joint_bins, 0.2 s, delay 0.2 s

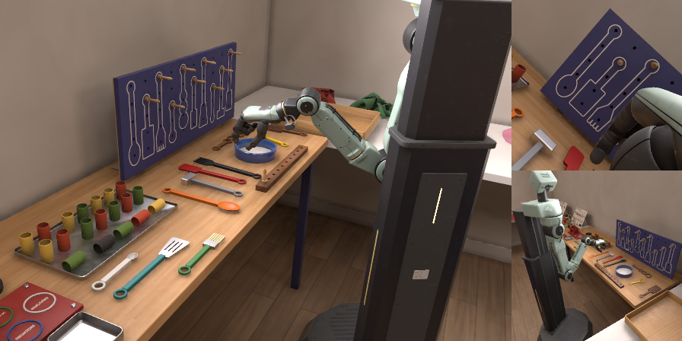R joints -81 1 131 -15 -74 7, 201 506 160, 22 33 -92, 33 86 39, 12, tips 19 34 149, 20 78 150, 8 52 90, -13 49 80. Torso joints 638. Base. Camera -1281 648 744, 90 -11 -42, -10 -99 5

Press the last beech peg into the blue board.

129 128 127 131 102 138 25 128 128 128 128 128 128 128 128 128 128 128 128 128 128 128 128
